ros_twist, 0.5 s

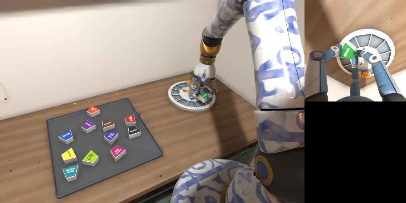R 525 -205 871, -1 0 -100, 96 29 -1, 28, tips 0 -45 148, 10 4 148, -9 4 148. Base. Camera -7 309 1385, 69 -36 -63, -45 -89 3

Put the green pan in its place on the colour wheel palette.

twist: {linear: {x: 0.020, y: -0.058, z: -0.018}, angular: {x: 0.00, y: 0.01, z: 0.26}}
gripper: {position: 0.013}
thumb: {thumb_x: 0.000, thumb_y: 0.000, thumb_z: 0.000}
index: {index_x: 0.000, index_y: 0.000, index_z: 0.000}
middle: {middle_x: 0.000, middle_y: 0.000, middle_z: 0.000}
cmd_vel: {linear: {x: 0.000, y: 0.000}, angular: {z: 0.000}}
